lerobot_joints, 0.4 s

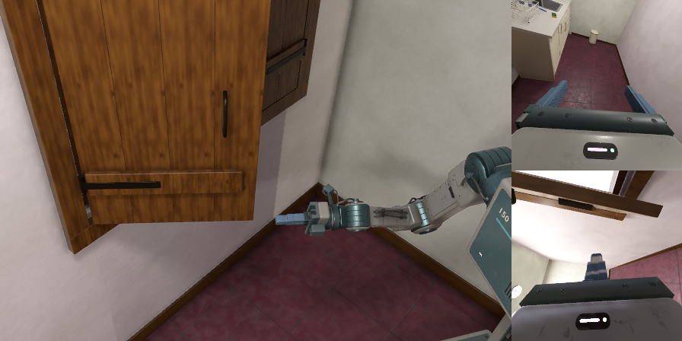R joints -4 24 131 -15 -42 -70, 569 -348 953, 99 -16 1, -3 -27 -96, 0. L joints 50 106 109 -97 80 46, 414 610 1389, 84 32 -43, 44 -87 21, 110. Torso joints 642. Camera 953 559 2143, -22 -66 -72, -96 26 5
{"right_j1.pos": -3.5, "right_j2.pos": 23.8, "right_j3.pos": 131.2, "right_j4.pos": -15.1, "right_j5.pos": -42.1, "right_j6.pos": -70.1, "right_grip.pos": 0, "left_j1.pos": 50.4, "left_j2.pos": 105.9, "left_j3.pos": 108.5, "left_j4.pos": -96.7, "left_j5.pos": 79.9, "left_j6.pos": 45.6, "left_grip.pos": 100, "t1.pos": 642.1}

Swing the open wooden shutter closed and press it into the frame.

{"right_j1.pos": 11.1, "right_j2.pos": 6.1, "right_j3.pos": 121.5, "right_j4.pos": -22.6, "right_j5.pos": -60.2, "right_j6.pos": -77.8, "right_grip.pos": 0, "left_j1.pos": 50.6, "left_j2.pos": 105.8, "left_j3.pos": 108.6, "left_j4.pos": -96.7, "left_j5.pos": 80.0, "left_j6.pos": 45.6, "left_grip.pos": 100, "t1.pos": 642.1}
